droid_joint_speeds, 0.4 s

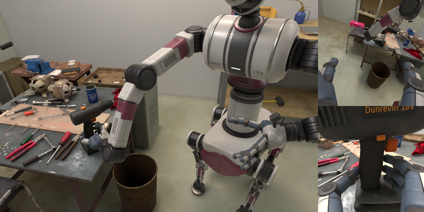R joints 109 9 11 51 88 94 59, 648 -507 695, -19 -98 -10, -98 19 0, 42, tips 0 -31 145, 23 32 147, 0 29 146, -23 33 146. L joints 143 67 21 144 101 -25 -115, 476 103 845, 45 -86 -23, -85 -49 21, 126, tips 0 76 145, 23 -102 129, 0 -74 147, -23 -102 129. Torso joints 73. Camera 1054 256 1319, -65 -54 -53, -62 79 -4

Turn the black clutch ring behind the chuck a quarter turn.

[0.14, 0.02, 0.00, 0.19, -0.01, 0.02, 0.05, 0.78, 0.000, 0.000, 0.000, 0.000, 0.000, 0.000, 0.000, 0.000, 0.000, 0.000, 0.000, 0.000, 0.16, 0.01, 0.03, -0.02, 0.03, 0.18, 0.21, 0.17, 0.000, -0.036, 0.000, 0.000, 0.000, 0.000, 0.000, 0.040, 0.000, 0.000, 0.000, 0.000, 0.001]
